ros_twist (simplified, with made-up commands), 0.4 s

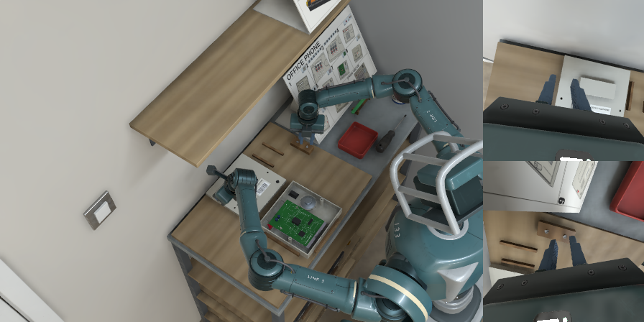R 566 -222 73, 1 -1 -100, -87 -49 0, 24. L 668 122 105, 51 -2 -86, -4 -100 0, 30. Base. Camera -26 770 1639, 38 -42 -82, -81 -59 -8

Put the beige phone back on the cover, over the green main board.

right_twist: {linear: {x: 0.000, y: 0.000, z: 0.000}, angular: {x: 0.00, y: 0.00, z: 0.00}}
right_gripper: {position: 0.024}
left_twist: {linear: {x: 0.000, y: -0.090, z: 0.000}, angular: {x: 0.00, y: 0.00, z: 0.00}}
left_gripper: {position: 0.071}
cmd_vel: {linear: {x: 0.000, y: 0.000}, angular: {z: 0.000}}
